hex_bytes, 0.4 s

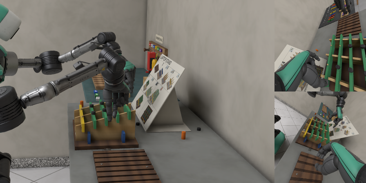R -74 372 1228, 0 100 0, 8 0 100, 22, tips 15 28 124, 24 65 126, 6 65 125, -10 40 66, -21 39 60. L -48 365 1591, 1 100 3, -78 -1 63, 48, tips 15 -5 124, 15 -91 126, 7 -44 74, -10 -40 66, -21 -39 59. Base. Camera 531, 1 23 97, 100 -3 0

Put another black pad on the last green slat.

800800800800800800C4E8008008008008008008008008008008008008008008006DC76385D83972AA32C0F8007478037FE8B5803800800800800800800800800800800800800
